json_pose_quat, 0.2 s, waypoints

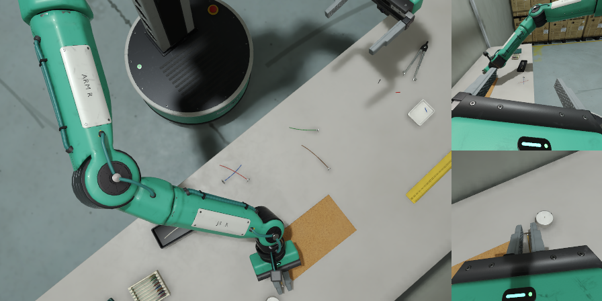R 862 -299 44, 78 -27 -56, -32 -95 1, 15. L 497 130 325, 4 -98 -20, -96 1 -27, 110. Camera 591 -264 1005, -9 7 -99, 63 78 0
{"right": {"position": [0.862, -0.299, 0.044], "rotation": [0.080, 0.872, -0.143, 0.462], "gripper": 0.015}, "left": {"position": [0.497, 0.130, 0.325], "rotation": [0.369, 0.482, -0.608, 0.512], "gripper": 0.110}}

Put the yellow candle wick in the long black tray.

{"right": {"position": [0.853, -0.302, 0.066], "rotation": [0.080, 0.872, -0.143, 0.461], "gripper": 0.011}, "left": {"position": [0.496, 0.129, 0.326]}}
